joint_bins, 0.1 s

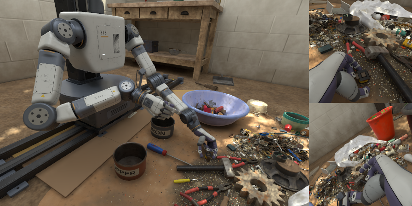R joints 18 33 -50 122 -22 -58 134, 546 -62 275, 60 70 -39, 77 -64 3, 34, tips 15 13 124, 15 80 125, 6 44 75, -10 40 66, -21 39 60. L joints 34 4 -37 45 8 -21 74, 706 39 20, 27 -60 -75, -91 -42 0, 28, tips 15 -17 124, 15 -77 126, 6 -44 74, -10 -40 66, -21 -39 60. Torso joints 40. Base. Camera 764 -627 577, -45 79 -42, 86 51 5

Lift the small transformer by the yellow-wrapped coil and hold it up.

128 128 128 128 128 128 128 90 128 128 128 128 128 128 128 128 128 128 128 128 128 128 128 128 128 128 128 128 128 128 60 128 124 129 128 133 128 128 128 128 128 128 128 128 128 128 128 128 128 128
